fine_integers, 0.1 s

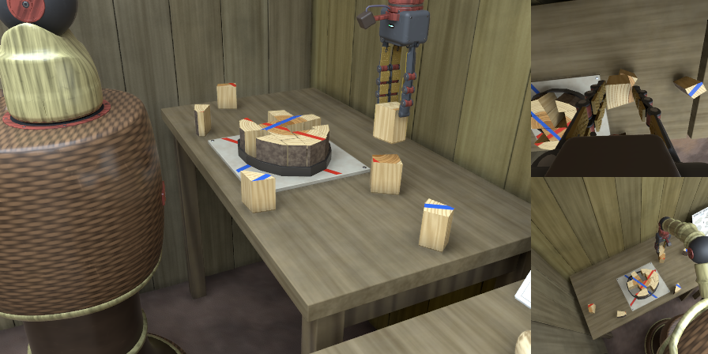R 677 -7 185, 1 -1 -100, 16 -99 1, 47. Base. Camera 258 -904 497, 15 88 -44, 98 -17 -1
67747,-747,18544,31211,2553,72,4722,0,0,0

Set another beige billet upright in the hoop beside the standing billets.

65355,3605,18621,31083,-4327,-14,4301,14,3,1
